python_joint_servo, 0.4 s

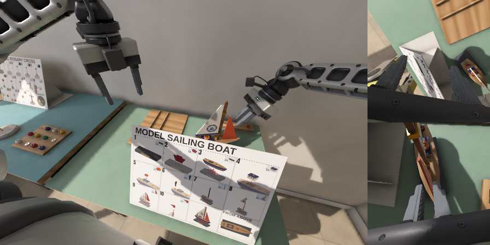R joints 102 21 -119 64 -37 69 94, 521 -61 1016, -20 46 -87, 92 39 0, 15. L joints 109 66 -78 118 -68 111 -66, 340 272 1173, -1 0 -100, 84 -55 0, 69. Torso joints 468. Base. Head 19 44. Camera 118 27 1346, 68 24 -69, 33 -94 0
right.servo_j([1.780, 0.362, -2.075, 1.124, -0.652, 1.197, 1.646])
right.gripper.move(0.015)
left.servo_j([1.899, 1.147, -1.366, 2.060, -1.188, 1.942, -1.149])
left.gripper.move(0.069)
torso.move(0.468)
base.move(0.000, 0.000, 0.000)
head.move(0.335, 0.761)

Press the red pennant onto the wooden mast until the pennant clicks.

right.servo_j([1.867, 0.387, -2.069, 1.119, -0.680, 1.415, 1.425])
left.servo_j([1.901, 1.146, -1.365, 2.059, -1.186, 1.944, -1.149])
torso.move(0.467)
head.move(0.333, 0.761)
